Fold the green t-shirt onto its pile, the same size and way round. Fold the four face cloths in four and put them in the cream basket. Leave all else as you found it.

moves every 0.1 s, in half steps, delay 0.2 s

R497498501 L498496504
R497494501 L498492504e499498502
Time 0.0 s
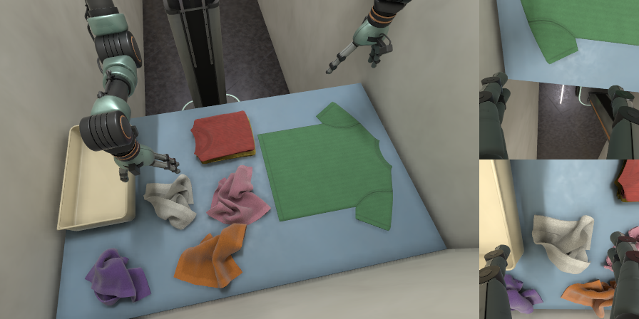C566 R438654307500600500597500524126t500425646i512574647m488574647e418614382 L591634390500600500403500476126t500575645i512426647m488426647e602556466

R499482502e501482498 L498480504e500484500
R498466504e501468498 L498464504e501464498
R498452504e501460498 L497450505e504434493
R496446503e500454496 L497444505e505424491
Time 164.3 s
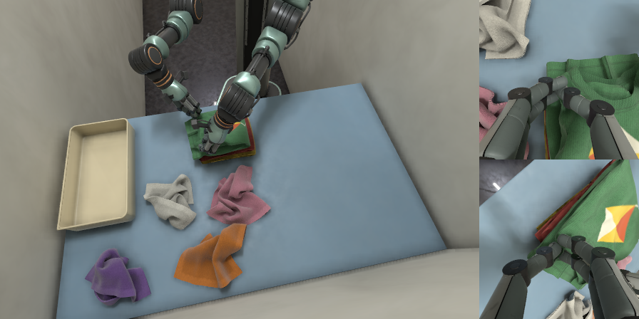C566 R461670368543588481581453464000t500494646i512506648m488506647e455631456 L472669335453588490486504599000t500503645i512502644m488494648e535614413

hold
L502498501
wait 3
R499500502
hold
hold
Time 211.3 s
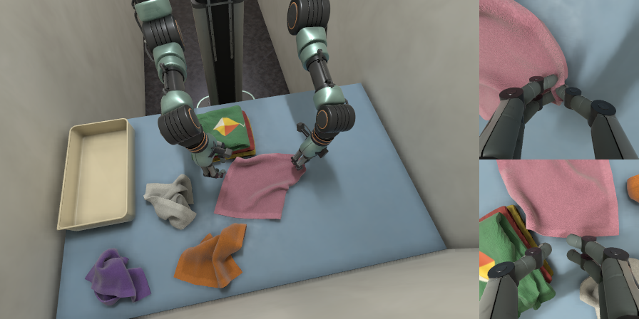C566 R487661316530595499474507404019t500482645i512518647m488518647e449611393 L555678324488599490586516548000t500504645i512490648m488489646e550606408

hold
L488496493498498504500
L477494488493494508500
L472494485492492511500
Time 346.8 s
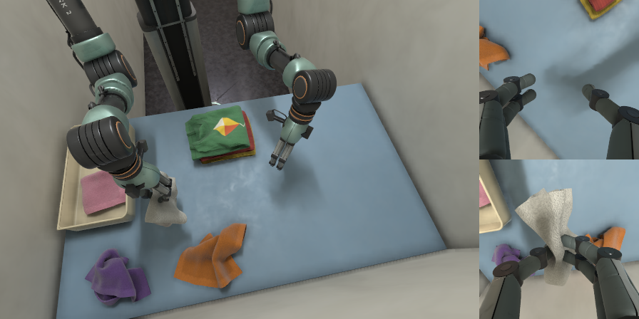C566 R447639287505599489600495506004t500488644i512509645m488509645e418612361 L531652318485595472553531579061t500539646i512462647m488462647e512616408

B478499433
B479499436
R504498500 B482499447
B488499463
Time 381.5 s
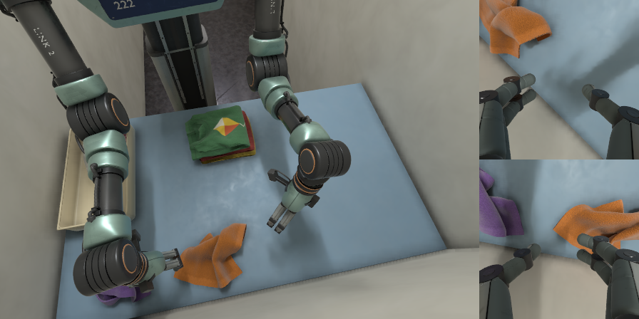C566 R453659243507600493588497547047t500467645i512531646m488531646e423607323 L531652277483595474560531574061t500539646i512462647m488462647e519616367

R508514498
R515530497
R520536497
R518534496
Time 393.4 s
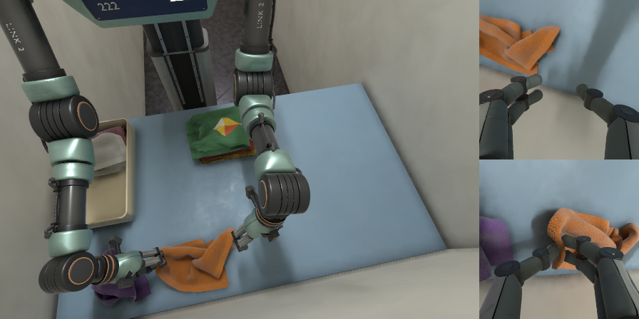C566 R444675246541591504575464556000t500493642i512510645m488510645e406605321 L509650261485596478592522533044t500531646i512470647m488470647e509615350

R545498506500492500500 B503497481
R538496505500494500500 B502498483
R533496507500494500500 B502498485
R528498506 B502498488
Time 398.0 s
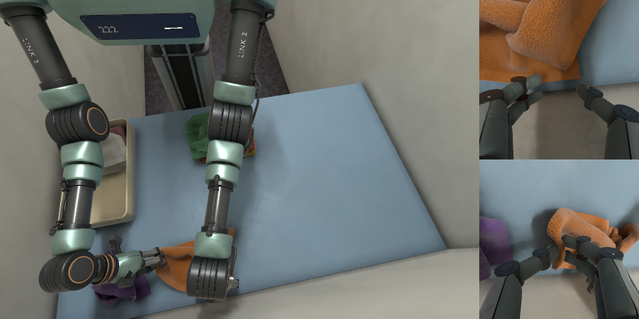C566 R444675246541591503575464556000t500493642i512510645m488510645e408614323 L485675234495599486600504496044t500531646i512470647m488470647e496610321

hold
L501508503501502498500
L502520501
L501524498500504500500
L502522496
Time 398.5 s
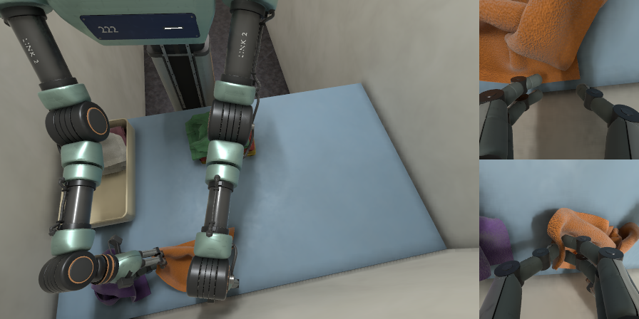C566 R444675246541591503575464556000t500493642i512510645m488510645e408614323 L485676234496599486600504496044t500531646i512470647m488470647e496609321

L502522496500504500500
L501524498500504500500
L501524498500504500500
L502522501
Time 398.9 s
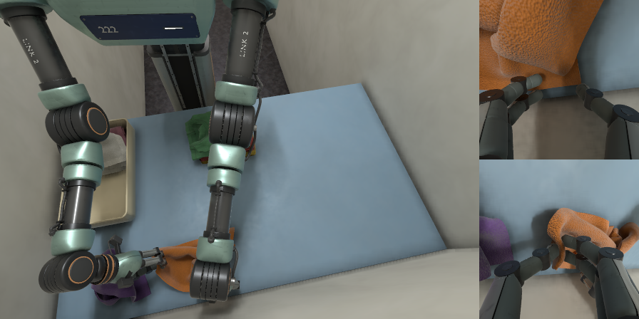C566 R444675246541591503575464556000t500493642i512510645m488510645e408614323 L485682233495599487600504494044t500531646i512470647m488470647e497607318

L502510501500502500500
hold
hold
hold
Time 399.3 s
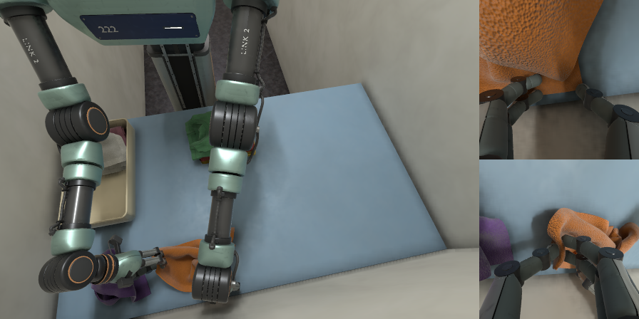C566 R444675246541591503575464556000t500493642i512510645m488510645e408614323 L485686232495599487600504491044t500531645i512470646m488470647e498602315

Lt500495500i500505500m500505500
L500504504
Lm500505500
Lt500495500i500505500m500505500
Lt500495500m500505500
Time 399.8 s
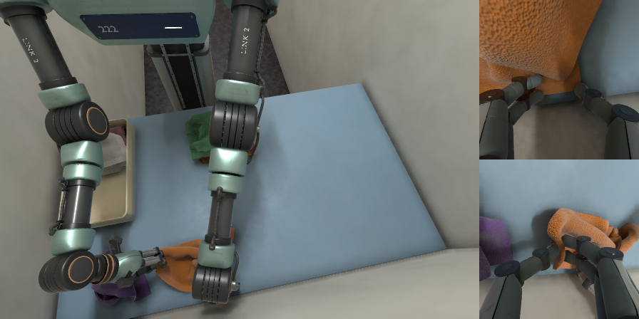C566 R444675246541591503575464556000t500493642i512510645m488510645e408614323 L485686232495599487600504491039t500528645i512472646m488473647e498602314

Lt500495500i500504500m500505500
Lt500495500i500504500m500505500
Lt500495500i500504500m500505500
Lt500495500i500504500m500505500
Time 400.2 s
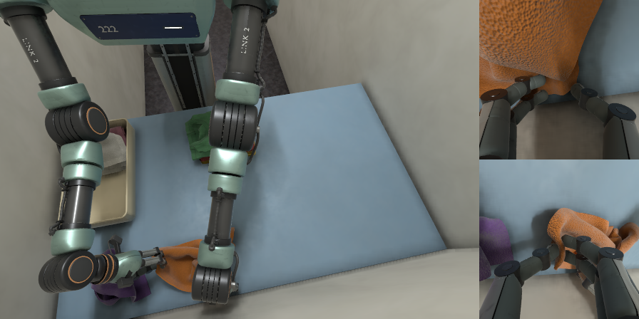C566 R444675246541591503575464556000t500493642i512510645m488510645e408614323 L485686232495599487600504491030t500523645i512475646m488478647e498602314

Lt500496500i500504500m500506499
Lt500496500i500504500m500506499
Lt500496501m500505500
Lt500496500i500499500m500504500
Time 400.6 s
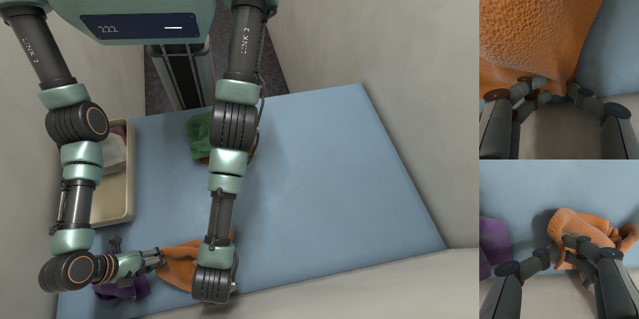C566 R444675246541591503575464556000t500493642i512510645m488510645e408614323 L485686232495599487600504491020t500518645i512478646m488484647e498602314

Lt500495500m500504500
Lt500495500i500498501m500505500
Lt500495500m500505500
Lt500496500m500505500
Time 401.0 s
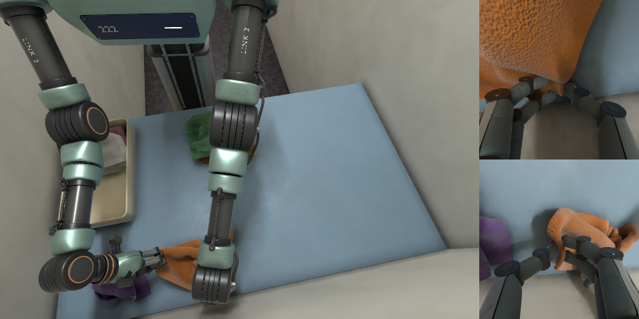C566 R444675246541591503575464556000t500493642i512510645m488510645e408614323 L485686232495599487600504491013t500514645i512479646m488489647e498602314

Lt500495500m500505500
Lt500495500m500506500
Lt500495500m500507500
Lt500498499i500500501m500503498
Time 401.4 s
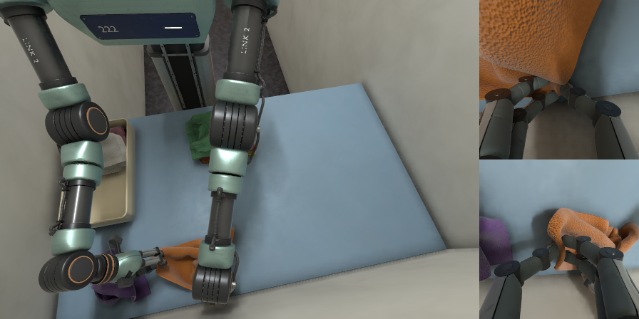C566 R444675246541591503575464556000t500493642i512510645m488510645e408614323 L485686232495599487600504491006t500509646i512479646m488492648e498602314

Lt500487494i500509498m500513494
Lt500476486i500518494m500521489
Lt500469480i500524490m500527485
Lt500471481i500519492
L501502507t500473482
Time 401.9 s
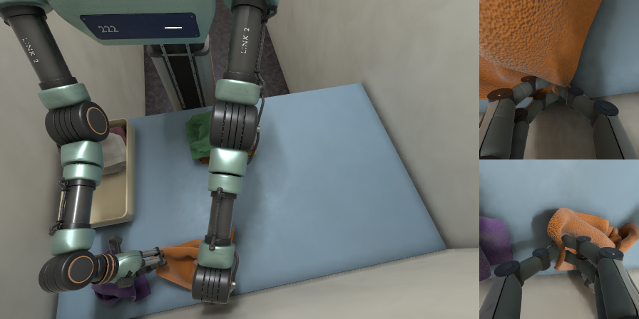C566 R444675246541591503575464556000t500493642i512510645m488510645e408614323 L485686232495599487600504491000t500506645i512485645m488493648e498602314

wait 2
L500502509
hold
Li500515493
L498502508
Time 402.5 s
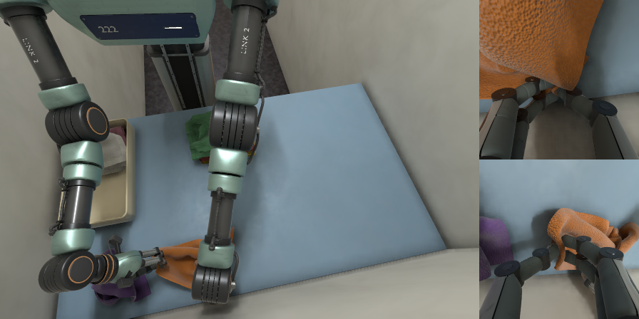C566 R444675246541591503575464556000t500493642i512510645m488510645e408614323 L485686232495599487600504491000t500504644i512488644m488493648e498602314

hold
Lm500527485
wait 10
R499496502 L498488508
L498474512
R499492502 L498464512
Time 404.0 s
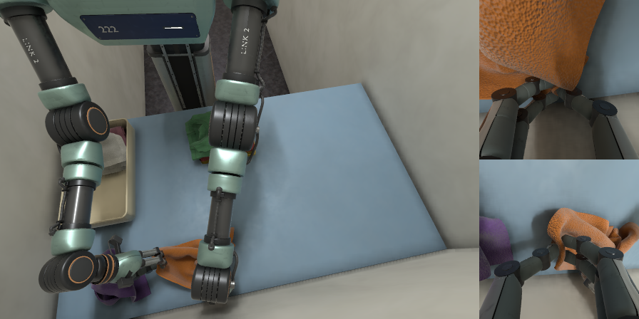C566 R444675246541591503575464556000t500493642i512510645m488510645e408614323 L485686232495599487600504491000t500504644i512488644m488493648e498602314

R501488503 L499462511
R501488503 L497460510
R500488504 L499460511
R499484502499500502500 L498460512499508502500
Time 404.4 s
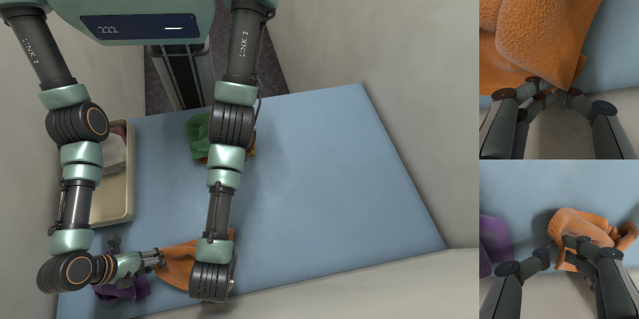C566 R444674246541591503575464556000t500493642i512510645m488510645e408614323 L485680233495599487600504491000t500504644i512488644m488493648e497607319

R497482501498502504500 L500460513499516506500
R497478501499502506500 L500460513501518507500
R495474502499502506500 L501460514501518507500
R494470499497500505500 L500460516501518507500
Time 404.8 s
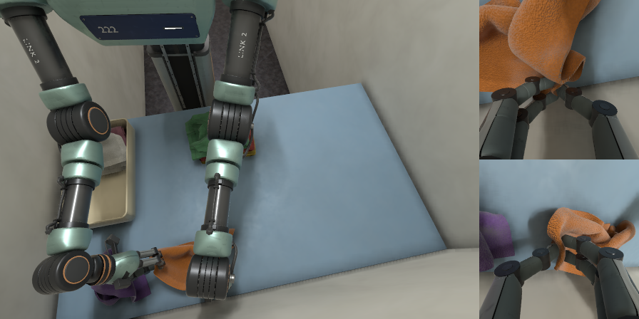C566 R444671246540592503575465556000t500493642i512510645m488510645e408614324 L484672235492599487599506486000t500504644i512488644m488493648e496611323

R491468500497500505500 L501460519499518506500
R490464497499502506500 L498458520499518506500
R489462496499502506500 L499458522501520507500
R489458496497502505500 L500458521501520507500
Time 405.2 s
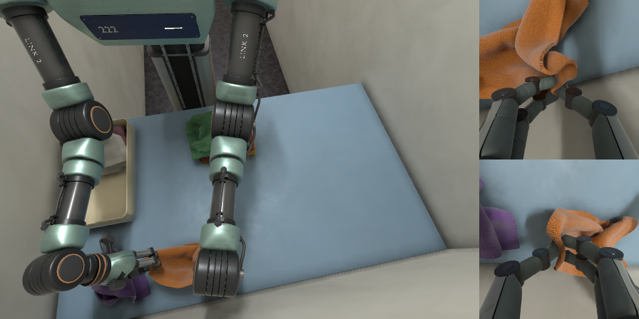C566 R442665245536593501577469556000t500493642i512510645m488510645e410614324 L484664238486598488596511473000t500504644i512488644m488493648e497613325

R489460496 L503460520499518506500
R494474499501500503500 L501472514
R496488503
hold
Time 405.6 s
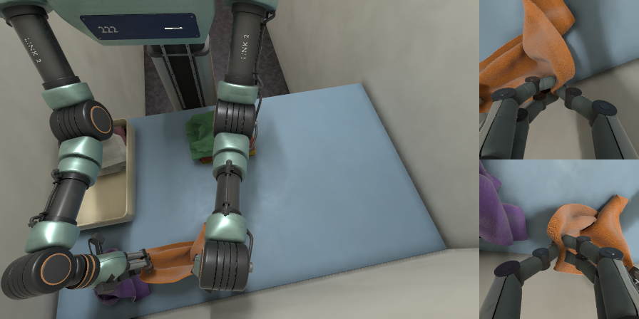C566 R440657244533594499579473555000t500493642i512510645m488510645e410613323 L484655242480597490590515460000t500504644i512488644m488493648e498615326

hold
hold
hold
L499498502500502500500
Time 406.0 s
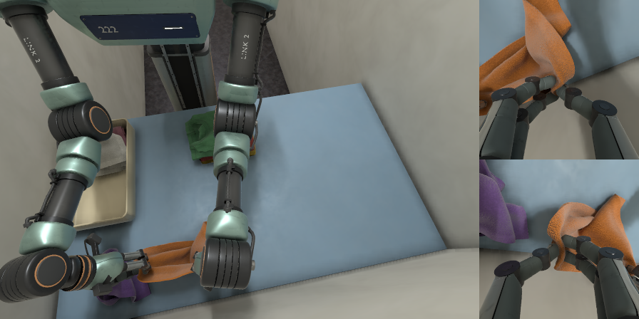C566 R440656244532595500579473555000t500493642i512510645m488510645e410613323 L484654243479597491590515459000t500504644i512488644m488493648e499615326

hold
hold
L501498503
R499498502
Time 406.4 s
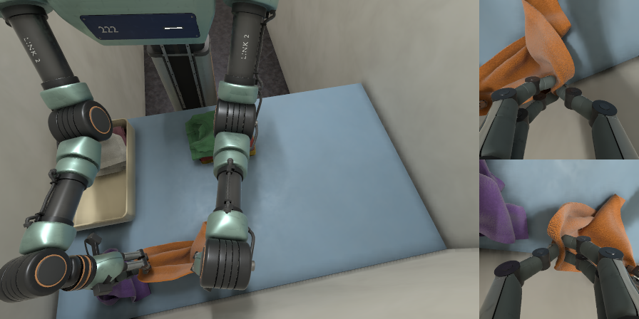C566 R440656244532595500579473555000t500493642i512510645m488510645e410613323 L484654243479597491590515458000t500504644i512488644m488493648e499615326

hold
B499500502
B495499513
B489498530
B484497545
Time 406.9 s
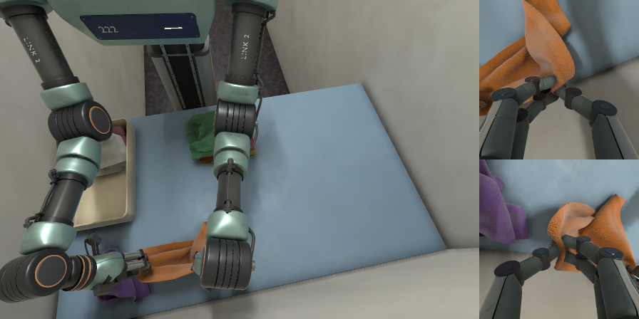C566 R440656244532595500579473555000t500493642i512510645m488510645e410613323 L484654243479597491590515458000t500504644i512488644m488493648e499615326

R502494508497500501500 B482497551
B484497545
B490498529
hold
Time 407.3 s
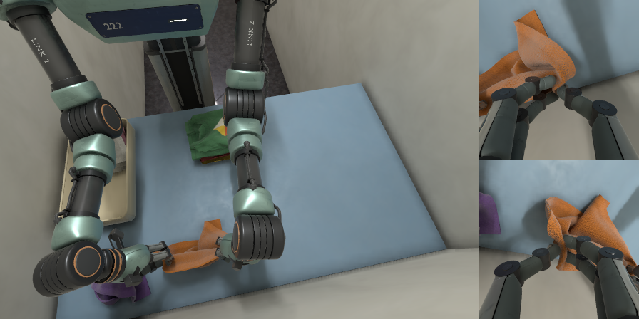C566 R456656250532595503572473564000t500493642i512510645m488510645e417613325 L500654254480597489594515469000t500504644i512488644m488493648e505615338

hold
hold
hold
hold
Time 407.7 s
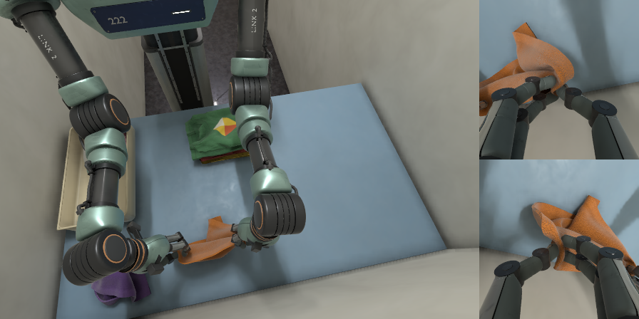C566 R462656253531595504569474567000t500493642i512510645m488510645e421613325 L506654259481597488595515474000t500504644i512488644m488493648e507614343

hold
hold
hold
hold
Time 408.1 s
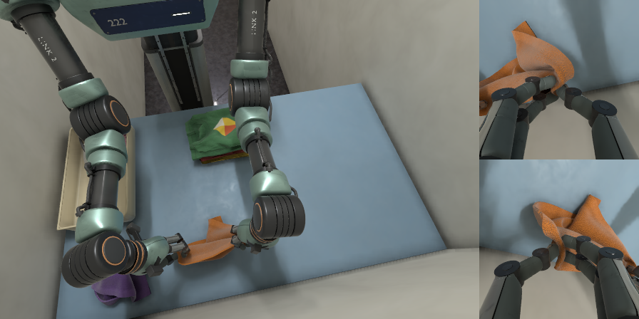C566 R462656253532595504569474567000t500493642i512510645m488510645e421613326 L507654259481597487595515474000t500504644i512488644m488493648e507615343

hold
hold
hold
R499488502e500488496 L498488504e502488496
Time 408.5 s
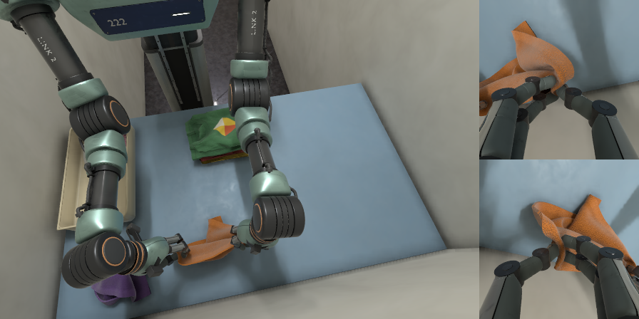C566 R462656252532595504569474567000t500493642i512510645m488510645e420613325 L506654259481597488595515474000t500504644i512488644m488493648e507615343

R499472502e500472496 L499474502e502472496
R499456502e500458496 L499458502e502458496
R500452504e499454497 L501452503e502454496
R500456504e499454497 L500456504e502454496
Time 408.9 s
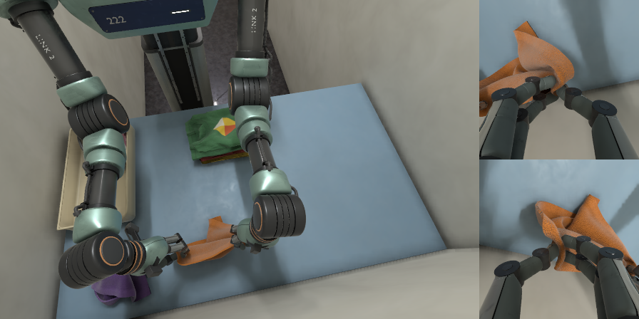C566 R462654252532595504569474567000t500493642i512510645m488510645e421611325 L506652259481597488595515474000t500504644i512488644m488493648e507612343

R499470502e499462497 L499468502e502462496
R499486502 L499484502
hold
hold
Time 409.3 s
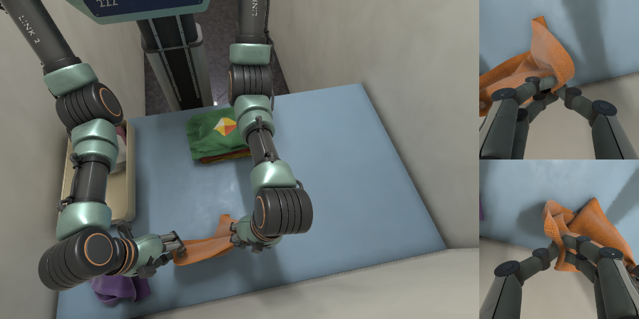C566 R462645253532595504569474567000t500493642i512510645m488510645e421602326 L506643259481597488595515474000t500504644i512488644m488493648e507604343

hold
hold
hold
hold
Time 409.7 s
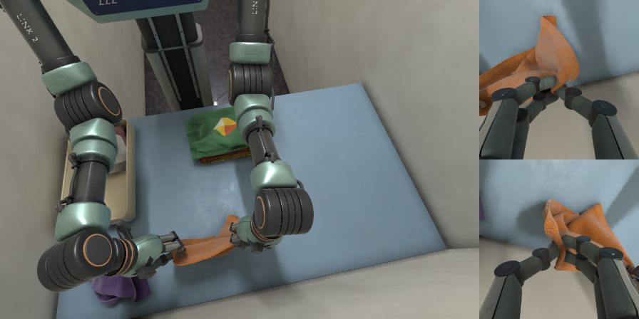C566 R462645253532595504569474567000t500493642i512510645m488510645e420602326 L506643259481597488595515474000t500504644i512488644m488493648e507603343

hold
R496480500496500500500 L495480502497498501500
R490462497491500500500 L491462500494498503500
R488452498491498500500 L488452500493498505500
R488452498491498500500 L487452502493496505500
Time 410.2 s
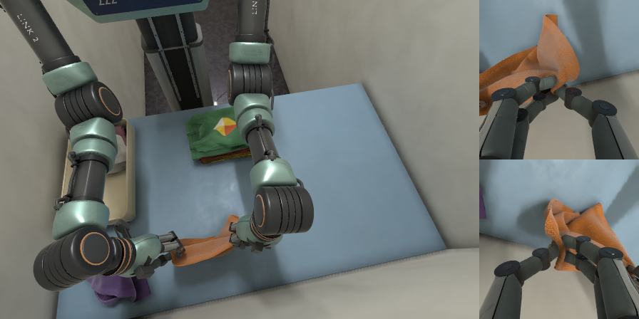C566 R462643252532595502569475568000t500493642i512510645m488510645e421602326 L506640258481597486595515474000t500504644i512488644m488493648e507604343

R489454496491498500500 L488454500494496503500
R491456495489498499500 L489456499494496503500
R489456494489498499500t500521488 L489454499491496504500
R489456496491500500500 L488454500493498505500
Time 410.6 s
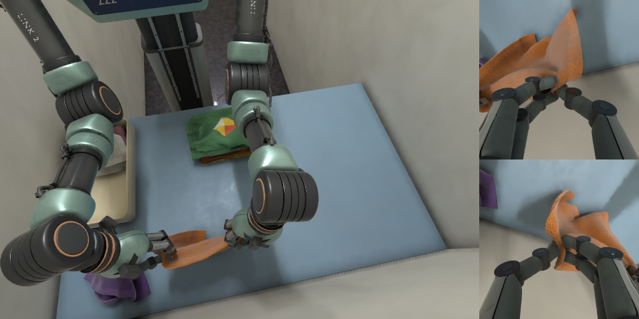C566 R459633251532595496568480570000t500493642i512510645m488510645e421603326 L503631258478596481595517476000t500504644i512488644m488493648e505603343

R488456498491500500500 L490454501494498503500
R490454497491498500500i500480491 L491454500494496503500
R490456497491498500500 L490456501493496505500
R490458497492500498500 L488458500493498505500
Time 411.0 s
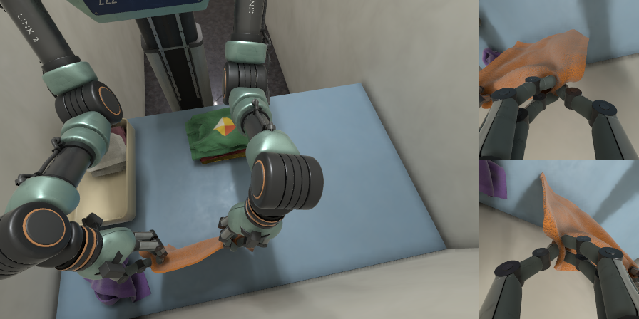C566 R457624249533594490568484572000t500493642i512510645m488510645e420602326 L501621258476594475596519477000t500504644i512488644m488493648e504603343

R494474499494500499500m500480490 L493472501495498502500
hold
R498498504
L501498503
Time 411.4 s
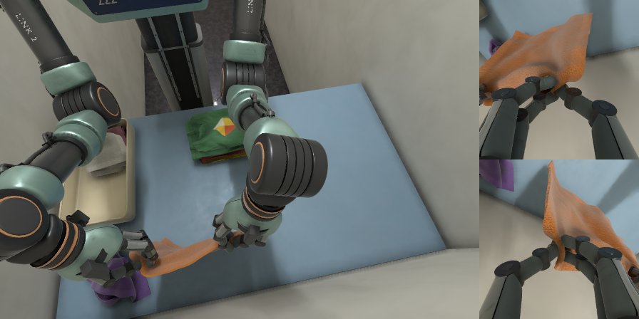C566 R456617248533593485567488573000t500493642i512509645m488510645e420602325 L500615257474592470596520478000t500504644i512488644m488493648e503602342

hold
hold
hold
hold
